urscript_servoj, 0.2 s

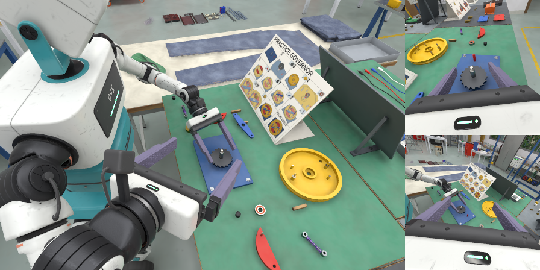R joints 31 52 24 132 -71 90 -6, 369 -204 387, 48 77 -42, 87 -49 9, 128. L joints 18 42 -40 120 -123 43 -14, 453 30 62, 44 -74 -51, -86 -51 -1, 96. Torso joints 394. Base. Camera 359 -446 735, 3 65 -76, 100 -5 0
servoj([0.5477, 0.9084, 0.4246, 2.3075, -1.2452, 1.5734, -0.1130]) # right
rq_move(0) # right
servoj([0.3172, 0.7385, -0.7036, 2.0960, -2.1538, 0.7490, -0.2422]) # left
rq_move(63) # left
set_torso([0.394])
set_base([0.000, 0.000, 0.0000])

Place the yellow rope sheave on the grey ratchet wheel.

servoj([0.5470, 0.9081, 0.4252, 2.3061, -1.2453, 1.5740, -0.1145]) # right
servoj([0.3554, 0.6842, -0.6724, 2.1349, -2.2665, 0.8572, -0.0893]) # left
rq_move(115) # left
set_base([0.000, 0.000, 0.0001])
